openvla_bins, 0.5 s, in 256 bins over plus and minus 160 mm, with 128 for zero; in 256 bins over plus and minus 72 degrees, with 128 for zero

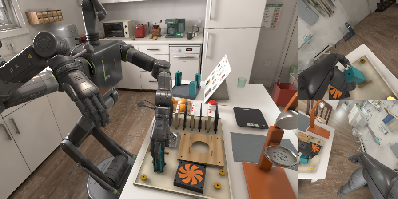R -168 45 554, 6 88 47, 78 26 -57, 96, tips 15 -12 123, 21 106 124, 4 106 125, -13 107 122, -28 104 102. L 34 216 803, 5 88 47, 23 -47 85, 58, tips 15 -10 124, 23 -83 125, 6 -84 125, -10 -40 66, -22 -39 60. Base. Camera 1452, -6 -88 -47

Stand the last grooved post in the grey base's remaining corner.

128 128 128 128 128 128 255 128 128 128 128 128 128 128 128 128 128 128 128 128 128 128 128 139 134 128 128 128 155 128 128 128 128 128 128 128 128 128 128 128 128 128 128 128 128 128 128
